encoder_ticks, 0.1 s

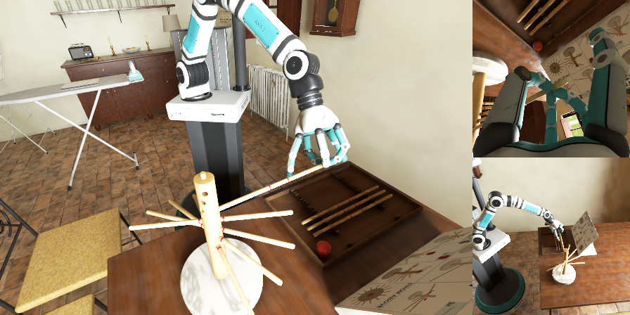R joints -52 30 94 -19 27 27, 513 532 246, 42 31 -85, 65 55 52, 5, tips 0 -10 132, 89 -29 145, 6 9 132, -6 9 133, -89 -29 145. Torso joints 653. Base. Camera 1008 452 589, -80 -24 -55, -24 97 -7
1451,2392,3114,1836,2350,2359,5,0,-10,132,89,-29,145,6,9,132,-6,9,133,-89,-29,145,653,0,0,2048

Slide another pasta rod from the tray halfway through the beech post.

1467,2395,3114,1831,2345,2357,0,0,2,124,90,-29,145,-5,-9,109,0,-5,121,-89,-29,145,653,0,0,2048
